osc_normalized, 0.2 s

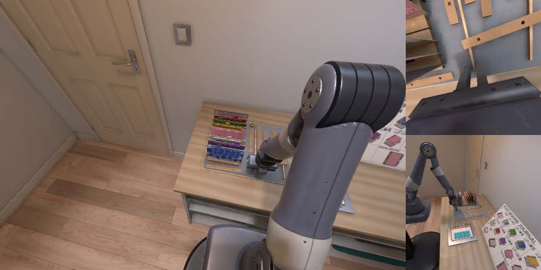R 436 21 37, 23 2 -97, 8 -100 0, 16. Base. Camera 18 171 731, 62 14 -77, 22 -97 0

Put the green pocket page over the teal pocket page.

[-0.023, 0.011, 0.264, 0.019, -0.024, 0.127, 0.71, 0.000, 0.000, 0.000]
